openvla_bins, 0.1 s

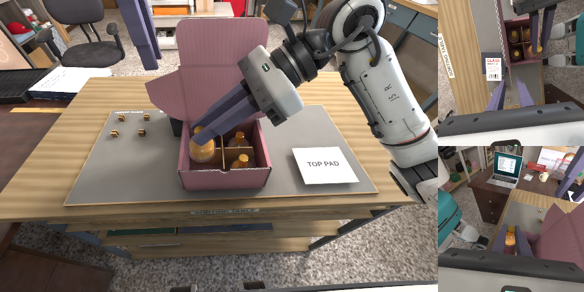R -34 -26 337, -77 50 40, -17 -76 63, 21. L -124 -164 339, 5 64 77, 5 77 -64, 30. Base. Head -3 50. Camera 414, 0 -64 -77

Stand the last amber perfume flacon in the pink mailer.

128 134 137 128 128 128 24 128 128 128 128 128 128 60 128 128 128 128 128
